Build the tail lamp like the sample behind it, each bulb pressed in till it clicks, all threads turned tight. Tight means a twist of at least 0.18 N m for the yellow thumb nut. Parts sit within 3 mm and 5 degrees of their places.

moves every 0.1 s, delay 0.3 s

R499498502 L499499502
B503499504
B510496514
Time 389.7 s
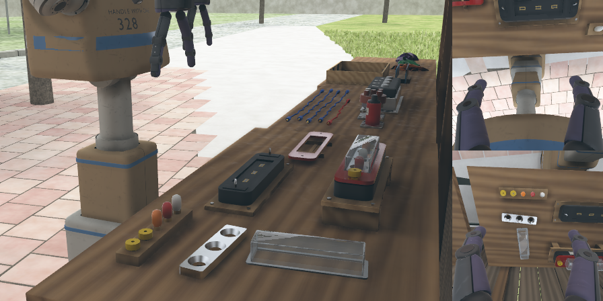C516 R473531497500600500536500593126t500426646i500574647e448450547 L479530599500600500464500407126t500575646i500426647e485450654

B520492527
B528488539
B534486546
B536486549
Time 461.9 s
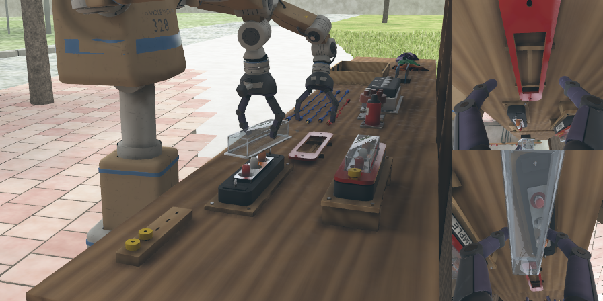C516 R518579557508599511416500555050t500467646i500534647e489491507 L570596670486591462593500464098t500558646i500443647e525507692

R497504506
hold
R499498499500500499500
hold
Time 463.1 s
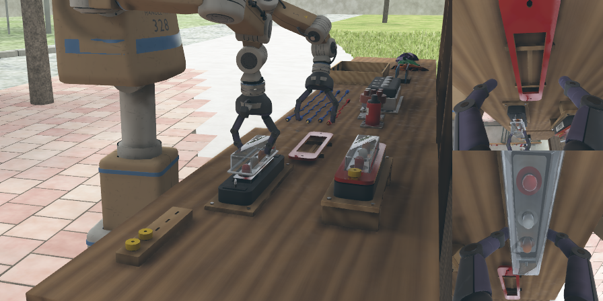C516 R515594571505599513407500537050t500467646i500534647e494501518 L570596670486591462593500464098t500558646i500443647e525507691

R498508500
R498505500
hold
hold
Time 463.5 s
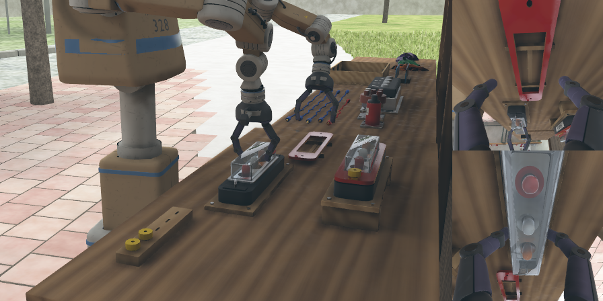C516 R515599571505599513407500537050t500467646i500534647e494504518 L570596670486591462593500464098t500558646i500443647e525507692

Rt500507499i500489498 L495505492
Rt500501500i500500501 L493512484
Rt500498500i500502500 L491520475
Rt500496500i500504500 L490525470500500500500
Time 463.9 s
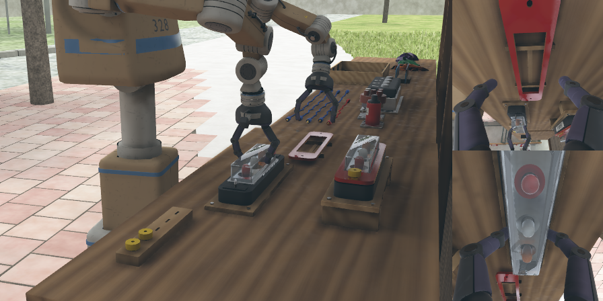C516 R515600572505599513407500537050t500467646i500533646e494505518 L570596670486591462593500464098t500558646i500443647e525507691

Rt500493500i500507500 L491525474
R498497499t500493500i500506500 L493522482
R498487499t500496500i500504500 L495518491
R498477498i500501500 L496514497
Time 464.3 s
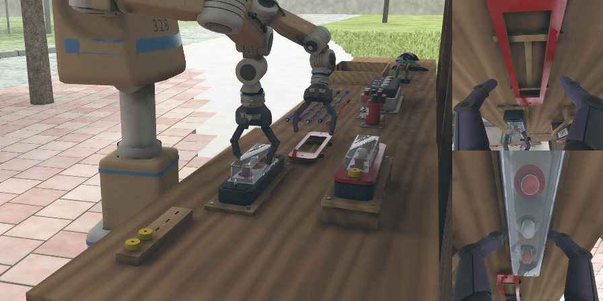C516 R515600572505599513407500537057t500463646i500537647e494505518 L567605660485591462593500464098t500558646i500443647e524512687

R495469489499500501500 L497508499
R490468478497500502500
R486474466496500502500
R482481456494500502500 L496497500500500500500
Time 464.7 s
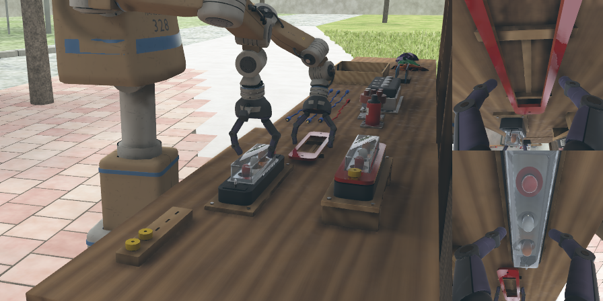C516 R515596571505599513407500537066t500458646i500541647e494502517 L567613656485591462593500464098t500558646i500443647e523519681

R481486454494500503500
R481487456494499503500
R485490464495499502500e488485483
R488493474496500502500e492483491
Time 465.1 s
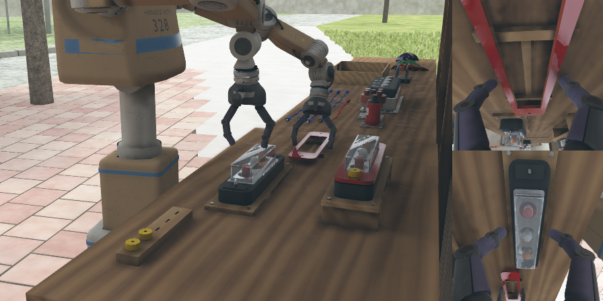C516 R510585558503600507407501537066t500458646i500541647e490494508 L567614656485591462593500464098t500558646i500443647e523521680

R494496487
hold
hold
hold
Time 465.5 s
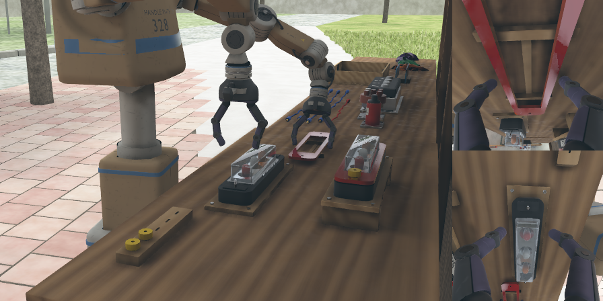C516 R504581542500600500407500536066t500458646i500541647e485488499 L566614656485591462593500464098t500558646i500443647e523521680

hold
hold
hold
R498499501
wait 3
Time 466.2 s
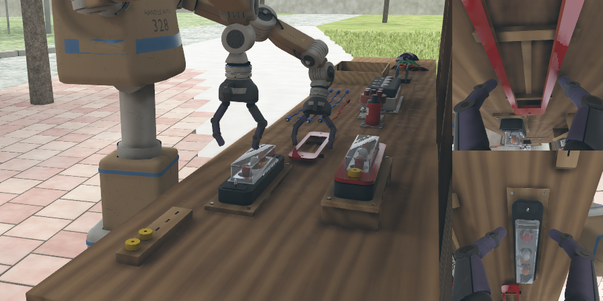C516 R504581542500600500407500536066t500458646i500541647e484487499 L567614656485591462593500464098t500558646i500443647e523521680

Lt500485500i500512500
hold
Li500512500
R499498500 Lt500506500i500501500
L496497499t500501500i500510500
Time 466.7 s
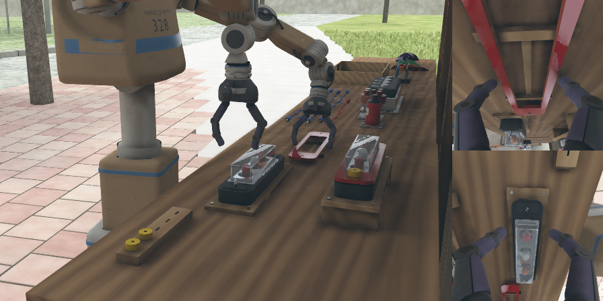C516 R504581542500600500407500536066t500458646i500541647e484487499 L567614656485591462593500464093t500555646i500445647e523521680

Lt500494500i500517499
Lt500488500i500521499
Li500518499
L497492500t500483499i500522498
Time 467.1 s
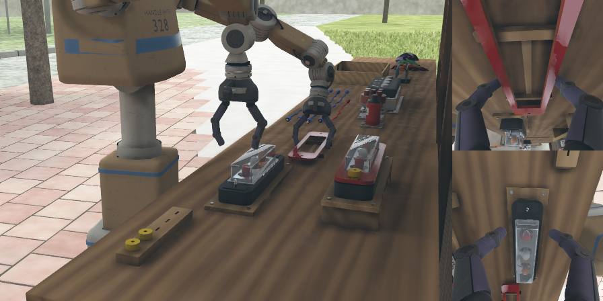C516 R504581542500600500407500536066t500458646i500541647e484487499 L566614656485591462593500464083t500551646i500452647e523520681

L497483500
L495472497i500521497
L491463491i500522497
L486458483
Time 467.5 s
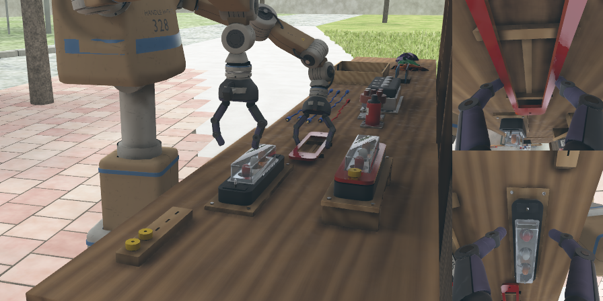C516 R504581542500600500407500536066t500458646i500541647e484487499 L566613656485591462593500464079t500550646i500455647e523519681

L481456475
L477464466
L472476457
L469489452
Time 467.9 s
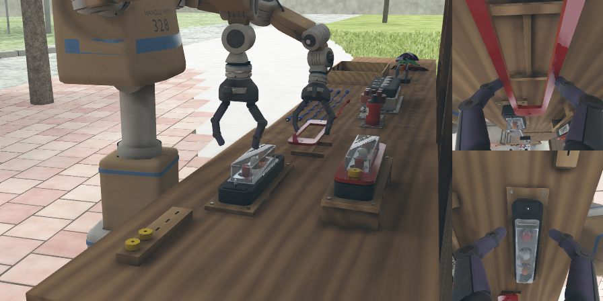C516 R504581542500600500407500536066t500458646i500541647e484487499 L564600652486591462594500465078t500550646i500455647e524508692

L469496451
L468498450
L469498451
L469498451
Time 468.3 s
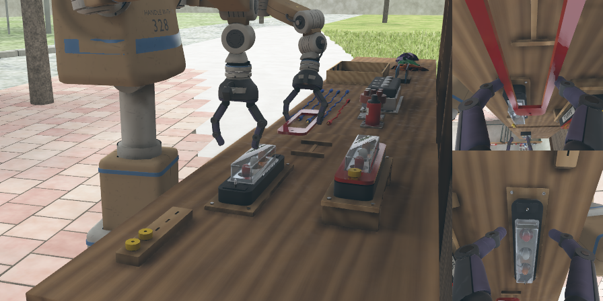C516 R504581542500600500407500536066t500458646i500541647e484487499 L555590639486592462594500465078t500550646i500455647e524503695

L469498452
L469498451
L469499451
L469498451
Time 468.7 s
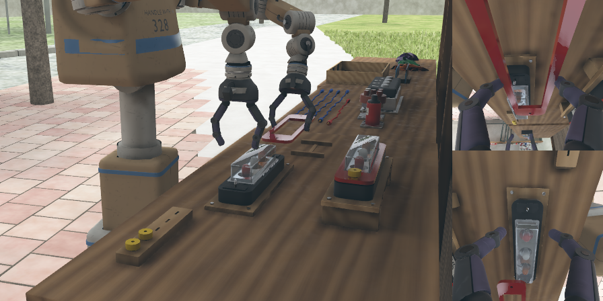C516 R504581542500600500407500536066t500458646i500541647e484487499 L541590616485591462593500464078t500550646i500455647e526506687

L469498452
L470499454
L470499454
L474501460
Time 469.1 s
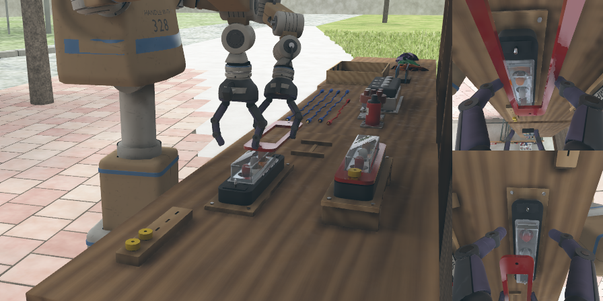C516 R504581542500600500407500536066t500458646i500541647e484487499 L529590595485591462593500464078t500550646i500455647e526509671

L481505471
L488506484
hold
hold
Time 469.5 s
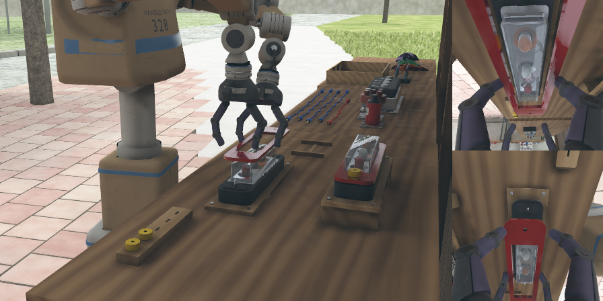C516 R504581542500600500407500536066t500458646i500541647e484487499 L517590576485591462593501464078t500550646i500455647e522511654

hold
L499498501
L499499501
L500501502
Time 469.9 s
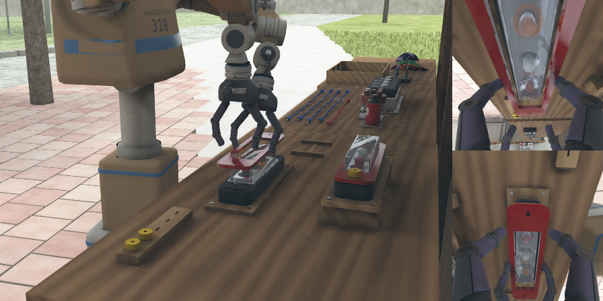C516 R504581542500600500407500536066t500458646i500541647e485487499 L514592571485591462593500464078t500550646i500455647e520512650

L500503503
L500504503
L500504502
L499503502
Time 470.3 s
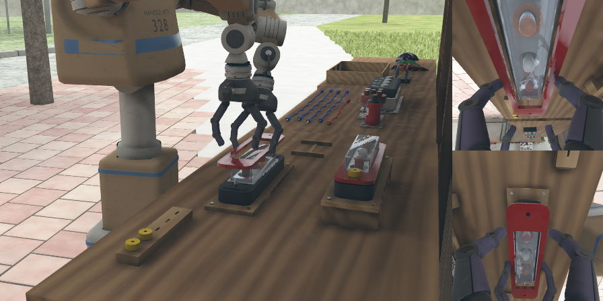C516 R504581542500600500407500536066t500458646i500541647e484487499 L514593571485591462593500464078t500550646i500455647e520512650

L499503502
L499503502
L499502501
hold
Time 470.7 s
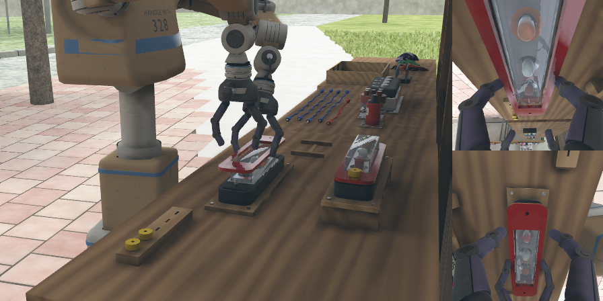C516 R504581542500600500407500536066t500458646i500541647e484487499 L515595571485591462593500464078t500550646i500455647e519514650

hold
hold
hold
L499499502
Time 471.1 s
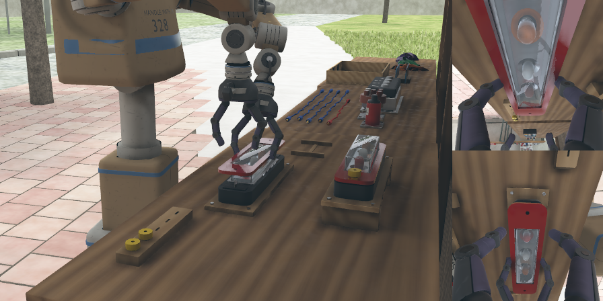C516 R504581542500600500407500536066t500458646i500541647e484487499 L515596571485591462593500464078t500550646i500455647e519514649

L500499503
L501499503
hold
hold
hold
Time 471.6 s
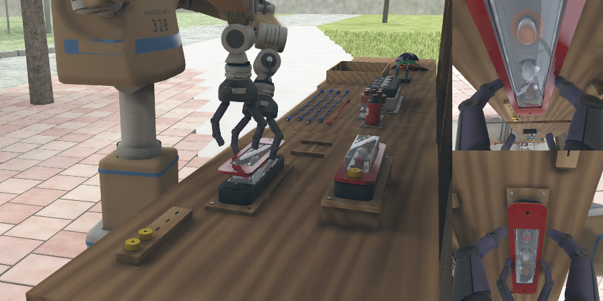C516 R504581542500600500407500536066t500458646i500541647e484487499 L515596572485591462593500464078t500550646i500455647e519515650

L499501501
L499505501
L498507502
L498507502
L499506502
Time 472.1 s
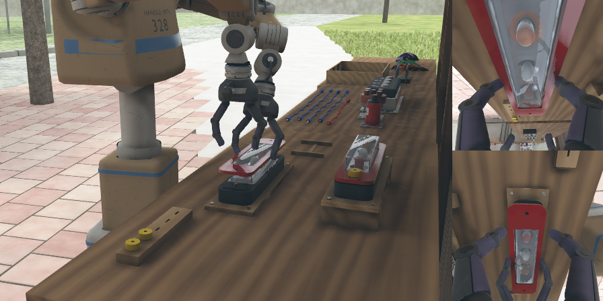C516 R504581542500600500407500536066t500458646i500541647e484487499 L515597572485591462593500464078t500550646i500455647e519515650

L499506501
L499507501
L499508501
L499507502
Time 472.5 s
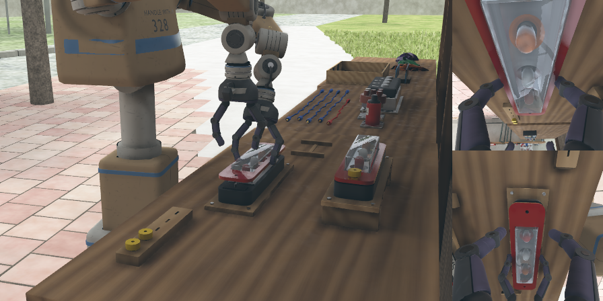C516 R504581542500600500407500536066t500458646i500541647e484487499 L515600572485591462593500464078t500550646i500455647e518517649

L499506502
L499506503500500499500
hold
hold
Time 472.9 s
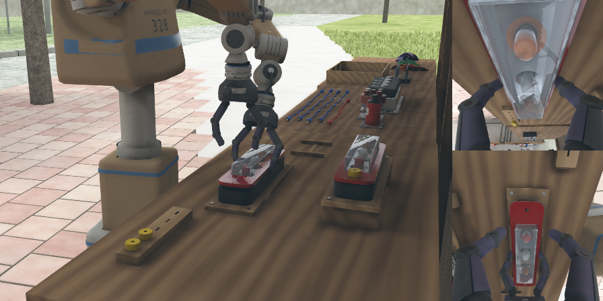C516 R504581542500600500407500536066t500458646i500541647e484487499 L515603572485591462593500464078t500549646i500455647e517519649

hold
R492501492501498499500t500506500i500494500 Lt500488500i500517499
R484503481502497499500t500512500i500488500 Lt500496500i500506500
R475505469504496499500t500512500i500488500 L499499501t500501500i500499500
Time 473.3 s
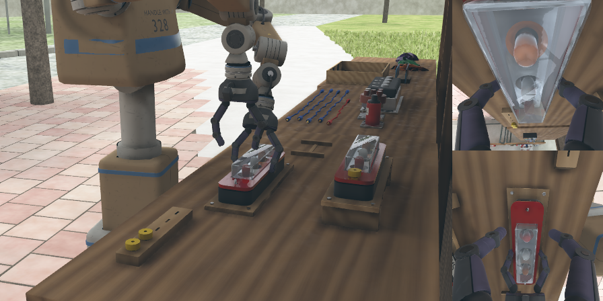C516 R504581542500600500407500536066t500458646i500541647e484487499 L515605572486591462593500464078t500549646i500455646e517520649

R470507462505495499500t500502500i500497500 Lt500503500i500497500
R467508458505494499500t500506499i500490498 Lt500505500i500495500
R467508458505493499500t500503499i500496499 Lt500510500i500489500
R467508458505493499500t500508499i500489498e437507465 Lt500506500i500491500
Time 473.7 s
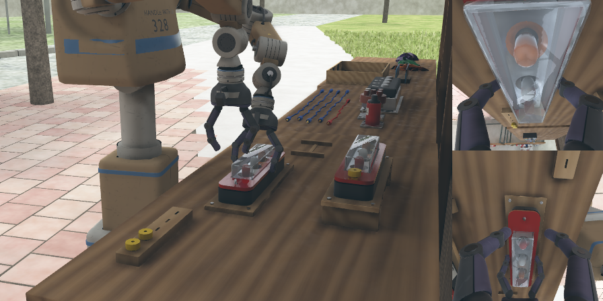C516 R498583535501600503406500533048t500468646i500532647e477489490 L515605572486591462593500464081t500550646i500453647e517520649

R466508457505494499500t500502500i500498500 L499497502t500502500
R467507458505494499500t500506499i500491498 L500487505i500499500
R467508457505493499500t500498501i500504501 L502477509
R467508457505493499500 L507469519502500500500
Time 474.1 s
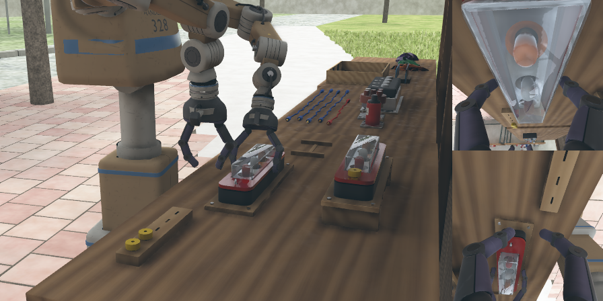C516 R485587516502599512403499523036t500473645i500525646e452493472 L515605572486591462593500464098t500559646i500444647e517520649

R467509457505493499500 L510468529504500499500
R467510457505494499500 L514472539507500498500
R469512460504494499500 L517478546508500497500
R476513469503495499500 L519483550509501497500
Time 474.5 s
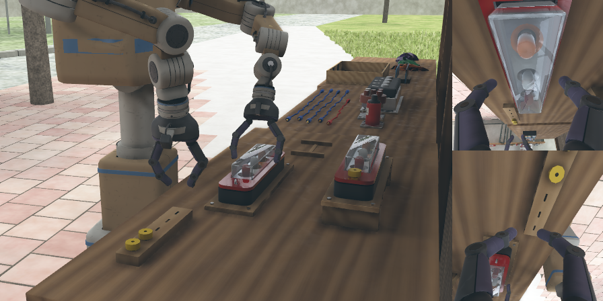C516 R471591498502598520401499515033t500474646i500524646e425497467 L516598575486592463593500464098t500558646i500443647e520515653

R485512481502496499500 L519487551509501497500
R492508491 L519491553510500497500e505481524
R497502498 L518495552510500497500
L518498553510500497500
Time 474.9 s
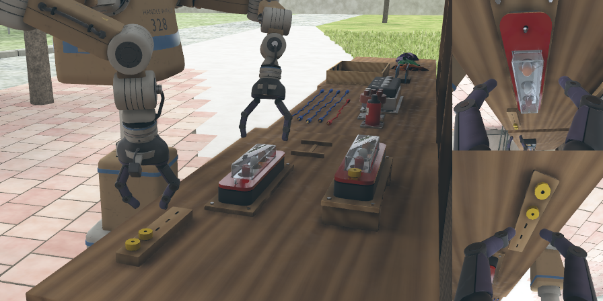C516 R459596482502596527400500507037t500473646i500527646e412500468 L523589593490595472593499464098t500558646i500443647e525507664

L519500553510500496500e502486518
R499498501 L518501552510500496500e500483517
L517501548509500497500e500486515
L513501540507500498500
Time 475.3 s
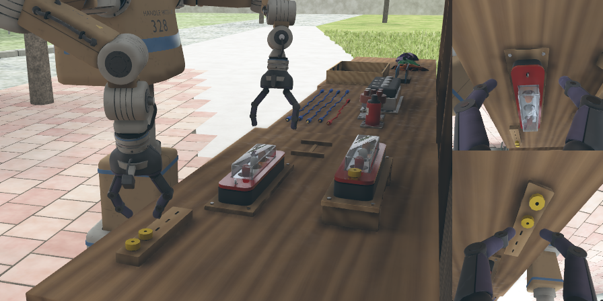C516 R457598479502596528400500505037t500473646i500527646e411501468 L532587614495599485593499464098t500558646i500443647e527500675

L509500528505500498500
L504499515
L501499505
hold
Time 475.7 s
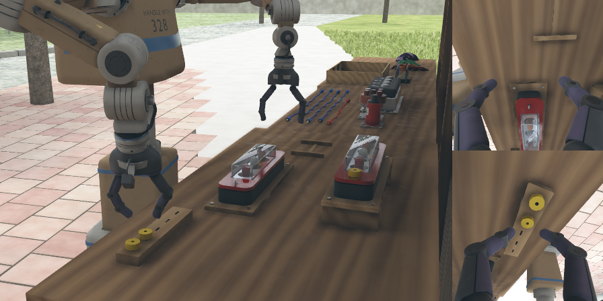C516 R457598479502596528400500505037t500473646i500527646e411500468 L539587634499600497593500464098t500558646i500443647e527495683

hold
hold
hold
R500498503
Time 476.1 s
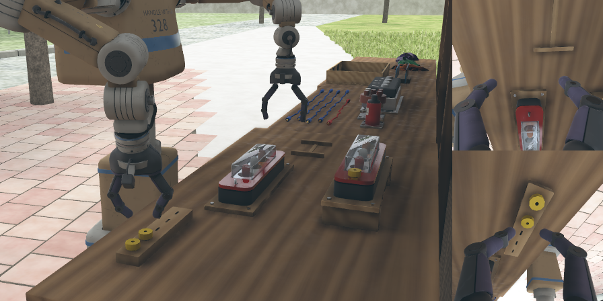C516 R457598479502596528400500505037t500473646i500527646e412500468 L541588638500600499593500464098t500558646i500443647e526495684

hold
hold
hold
R499506504 Lt500488500i500511500
R499514507 Li500512500
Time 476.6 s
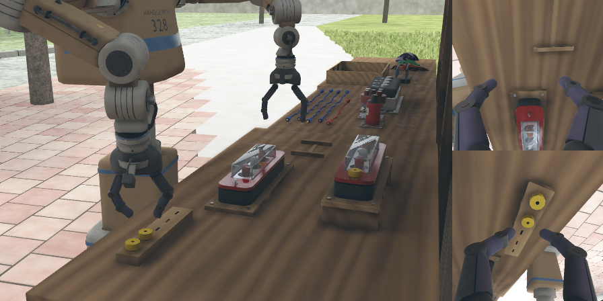C516 R457598480502596528400500505037t500473646i500527646e412500468 L541588638500600499593500464098t500558646i500443647e526495684

R499520509 Li500511500
R499520508 Lt500495500i500512500
R499518507 Li500512500
R499513506 Lt500496500i500512500
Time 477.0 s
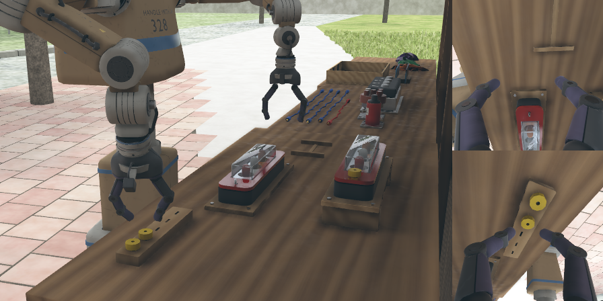C516 R457602481501596528400500505037t500473646i500527646e413500468 L541588638500600499593499464082t500549646i500450647e526495684

R499507504 Lt500494500i500512500
Lt500491500i500511500
Lt500488500i500505500
Rt500506500i500495500 Lt500488500i500505500
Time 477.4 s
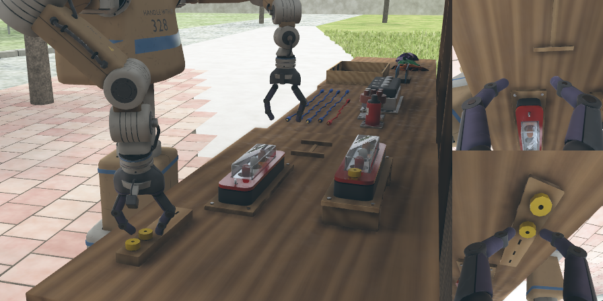C516 R457609483501596528400500505037t500473646i500527646e419502467 L541588638500600499593500464066t500544646i500462647e526495684

Rt500512500i500489500 Lt500499499i500504499
Rt500512500i500489500 Lt500496498i500512497
Rt500506500i500490500 Lt500497499i500503499
Rt500503498i500495498 Lt500490499i500508498
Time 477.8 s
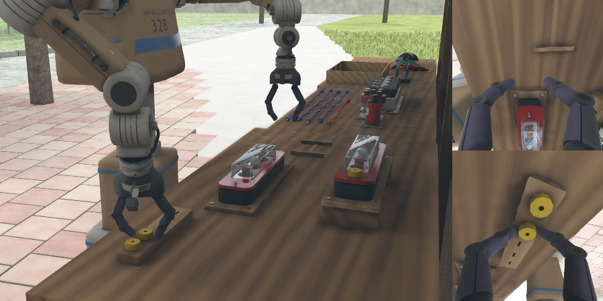C516 R457610484502596528400500505036t500474646i500526646e419502467 L541588638500600499593499464042t500531646i500472647e526495684

Rt500508496i500488495 Lt500498501i500495501
Rt500513494i500482492 Lt500499500i500501500
Rt500514494i500481492 Lt500502501i500494502
Rt500514495i500481493
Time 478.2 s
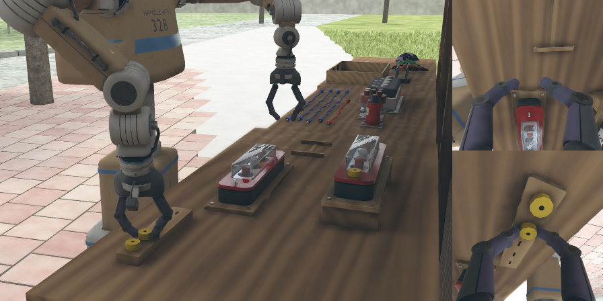C516 R457610484502596528400500505024t500480647i500521648e419502467 L541588638500600499593500464030t500526645i500480645e526495684

Rt500510497i500487496
Rt500506498i500492497
hold
Rt500507498
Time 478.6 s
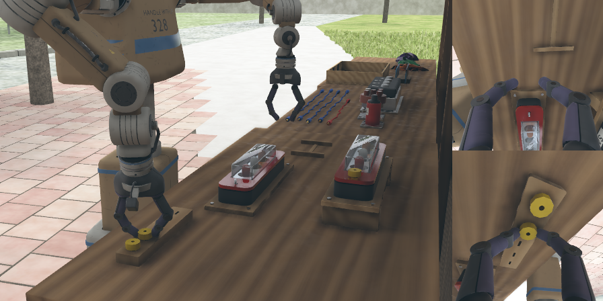C516 R457610484502596528400500505021t500481646i500520646e419502467 L541588638500600499593500464033t500526646i500477646e526495684

hold
hold
hold
R499499500
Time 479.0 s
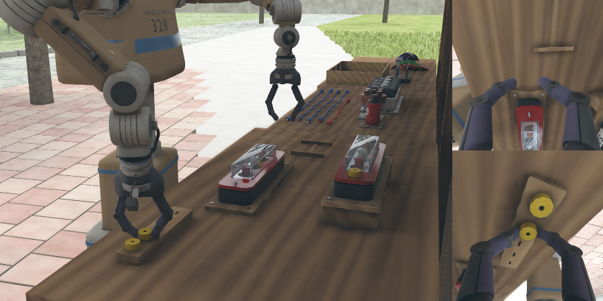C516 R457610484502596528400500505023t500481646i500520646e419502467 L541588638500600499593500464034t500526646i500475647e526495684

hold
hold
Rt500509497i500488497
R499497501t500511496i500486495
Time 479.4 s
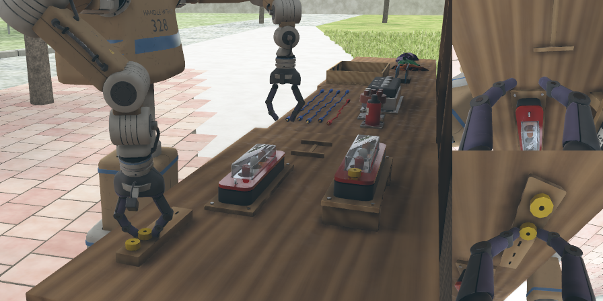C516 R457610484502596528400500505023t500481646i500520646e419502467 L541588638500600499593500464034t500526646i500475647e526495684

R499488501t500512496i500484495
R500477503t500513495i500483494
R504466510500501500500t500509497i500488496
R509459519t500507498i500490497
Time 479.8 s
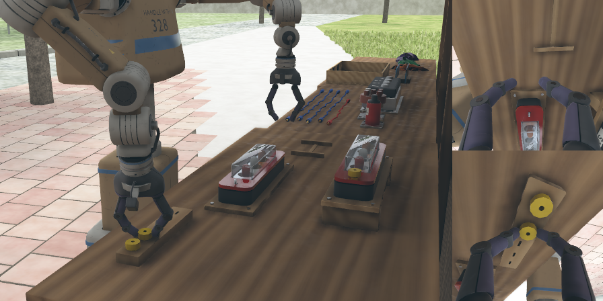C516 R457610484501596528400500505022t500481646i500520646e419502467 L541588638500600499593500464034t500526646i500475647e526495684

R515459528500502500500t500508497i500488496 L499499502
R520464536500502500500t500510496i500486495
R525477544500503501500t500511496i500484495
R527490549501504501500t500512495i500482493
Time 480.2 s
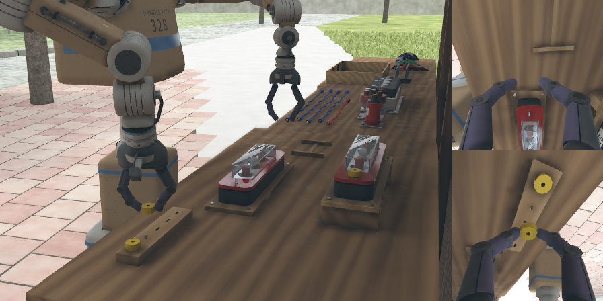C516 R460596488502596527400501506022t500481646i500520646e413500468 L541588638500600499593499464034t500526646i500475647e526495684

R528497552501504500500t500511496i500484494
R528499552501504500500t500512496i500482494
R527499551501504500500t500513495i500480492
R528498552501504500500t500511496i500483494
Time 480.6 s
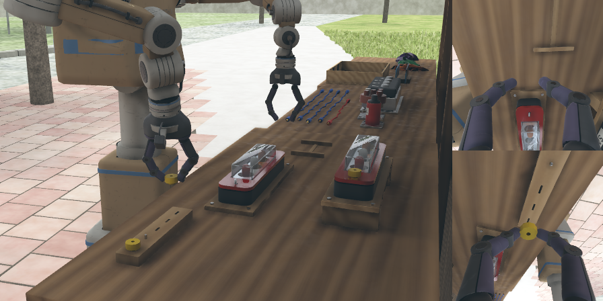C516 R471589506503596527401500511021t500482646i500520646e422499467 L541588638500600499593500464034t500526646i500475647e526495684

R528499552500504500500t500512495i500481493
R528499551500504499500t500508497i500487496
R527499550500504499500t500507498i500489497e555500529
R528498551500504499500t500506498i500491497
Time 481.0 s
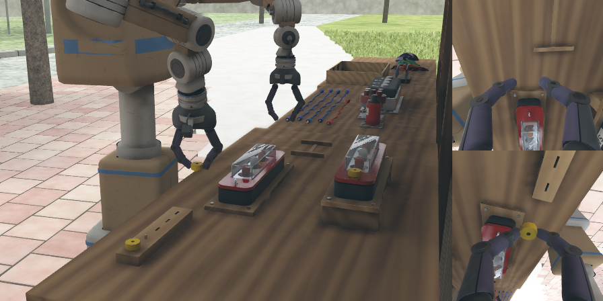C516 R483589527504596527401499516021t500482646i500520646e445499470 L541588638500600499593499464034t500526646i500475647e526495684

R528498550500504500500i500490497
R527499550501503500500t500507498
R528499551501504499500t500506498
R527499550500504499500t500507498
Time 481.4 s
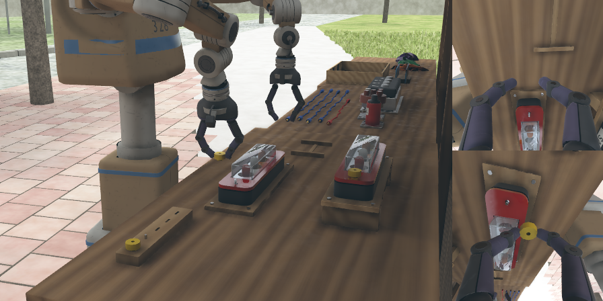C516 R495589548506596526402500522022t500481646i500520646e470500482 L541588638500600499593499464034t500526646i500475647e526495684

R527499550500504499500t500509497i500488496
R528499550500504499500t500510496i500486495
R528499549500504499500t500511496i500484494e521500551
R527499549500503499500t500512495i500482493
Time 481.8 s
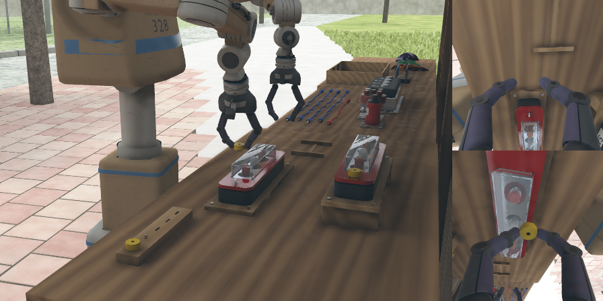C516 R507589569507596526404500527022t500481646i500520646e486502500 L541588638500600499593499464034t500526646i500475647e526495684

R527498548500503499500t500513495i500480492
R526498546501504499500
R521499538
R514499526500502499500
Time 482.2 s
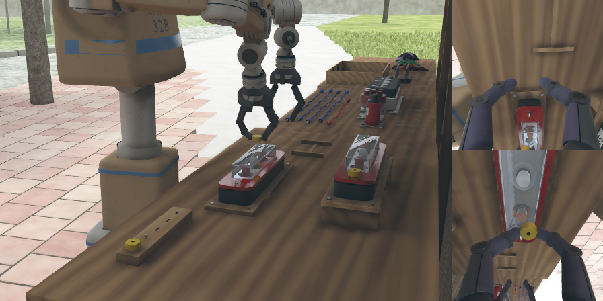C516 R518590587508596525405500531021t500482646i500520646e495502522 L541588638500600499593499464034t500526646i500475647e526495685

R507499513
Rt500509497i500486495
Rt500505498i500491497
hold
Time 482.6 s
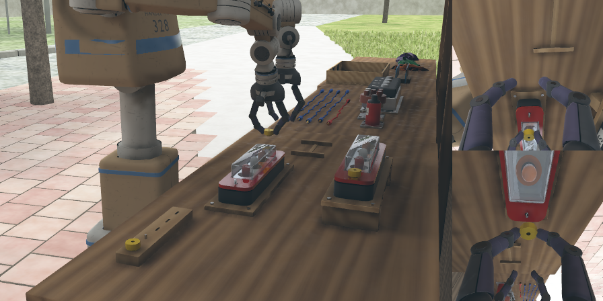C516 R528589605509596525406500535021t500482646i500520646e497503541 L541588638500600499593499464034t500526646i500475647e526495685

Rt500506498
hold
R499499498
R499499497
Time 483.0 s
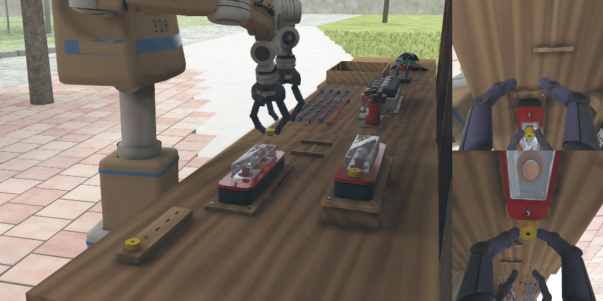C516 R528590605510596525407500536022t500481646i500520646e497503542 L541588638500600499593499464034t500526646i500475647e526495684

hold
hold
hold
R498508499
